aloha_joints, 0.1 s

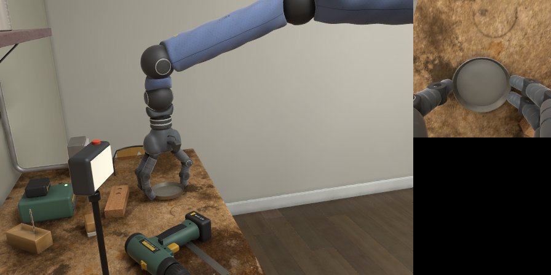R joints 96 44 -116 74 -70 11 82, 890 -458 926, 0 2 -100, 77 63 1, 91, tips 0 -59 177, 15 54 178, -15 54 178. Torso joints 785. Camera 648 535 1393, 11 -95 -31, -99 -10 -5
[1.683, 0.760, -2.022, 1.292, -1.221, 0.185, 1.431, 0.59, 0.000, -0.059, 0.177, 0.015, 0.054, 0.178, -0.015, 0.054, 0.178, 0.785]

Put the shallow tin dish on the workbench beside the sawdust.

[1.674, 0.760, -2.021, 1.290, -1.213, 0.180, 1.430, 0.50, 0.000, -0.046, 0.177, 0.015, 0.044, 0.178, -0.015, 0.044, 0.178, 0.785]
